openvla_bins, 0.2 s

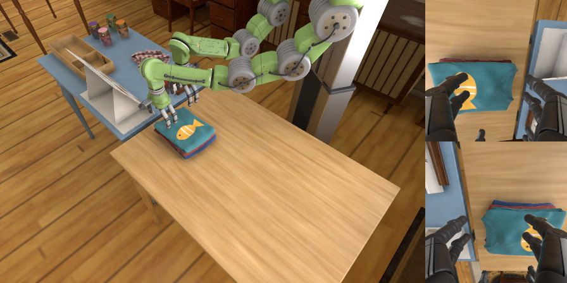R -129 -206 1235, -3 65 76, 71 55 -44, 100, tips 19 -58 146, 18 58 147, -18 57 147, -18 -58 147. L -212 -108 1159, -2 56 83, -72 -59 38, 99, tips 18 57 147, 18 -58 147, -18 -58 147, -18 58 147. Base. Camera 972, -4 -63 -78

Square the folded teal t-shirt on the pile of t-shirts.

135 120 124 128 128 128 202 128 128 128 128 128 128 128 128 128 128 128 128 138 130 115 128 128 128 201 128 128 128 128 128 128 128 128 128 128 128 128 128 128 128
